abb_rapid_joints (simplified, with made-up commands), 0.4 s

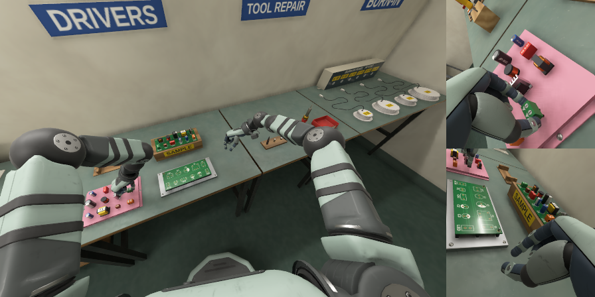R joints 98 22 39 51 -14 -58 -54, 599 -107 107, -32 30 -90, 48 87 12, 4, tips 13 27 104, 13 51 106, 6 37 62, -9 34 55. L joints 113 14 21 88 66 -17 74, 480 355 42, 0 0 -100, 25 -97 0, 9, tips 13 -23 104, 13 -53 105, 6 -37 59, -9 -34 53. Torso joints 721. Base. Camera 134 -11 651, 65 -10 -76, -15 -99 0
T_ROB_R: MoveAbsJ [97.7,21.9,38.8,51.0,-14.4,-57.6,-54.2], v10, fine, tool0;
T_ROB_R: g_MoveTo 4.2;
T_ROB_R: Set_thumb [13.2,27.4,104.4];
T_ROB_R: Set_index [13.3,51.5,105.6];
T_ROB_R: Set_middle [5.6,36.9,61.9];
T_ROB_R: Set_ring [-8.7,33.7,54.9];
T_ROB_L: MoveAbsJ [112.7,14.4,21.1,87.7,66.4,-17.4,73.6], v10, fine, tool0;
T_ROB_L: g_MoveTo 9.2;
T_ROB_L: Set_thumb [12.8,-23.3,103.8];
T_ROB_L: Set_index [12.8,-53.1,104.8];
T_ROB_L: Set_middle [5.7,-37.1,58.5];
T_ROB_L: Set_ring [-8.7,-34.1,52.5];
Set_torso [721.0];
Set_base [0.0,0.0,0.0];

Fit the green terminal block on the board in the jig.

T_ROB_R: MoveAbsJ [97.6,21.9,38.8,50.9,-14.4,-57.6,-54.2], v10, fine, tool0;
T_ROB_R: Set_thumb [13.3,27.2,104.5];
T_ROB_R: Set_index [13.2,51.6,105.6];
T_ROB_R: Set_middle [5.6,36.3,61.6];
T_ROB_R: Set_ring [-8.7,33.7,55.0];
T_ROB_L: MoveAbsJ [122.1,11.3,22.8,106.6,60.1,-0.9,63.4], v200, fine, tool0;
T_ROB_L: g_MoveTo 0.0;
T_ROB_L: Set_thumb [13.6,-33.7,101.0];
T_ROB_L: Set_index [14.1,-43.0,101.8];
T_ROB_L: Set_middle [5.7,-37.1,55.3];
T_ROB_L: Set_ring [-8.7,-34.1,49.6];
Set_base [0.1,0.0,0.0];
